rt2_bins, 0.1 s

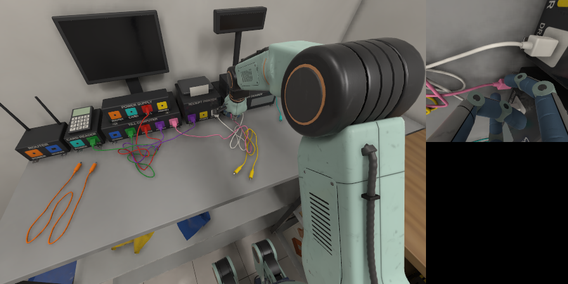R 613 -112 22, 36 -15 -92, 86 -34 39, 32, tips 0 28 102, 18 10 147, -21 9 149. Base. Head -21 47. Camera 90 182 490, 64 -24 -73, -35 -94 0

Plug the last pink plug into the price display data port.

0 126 130 128 128 128 128 201 128 128 128 128 128 128 128 129 128 128 128 128 128 128
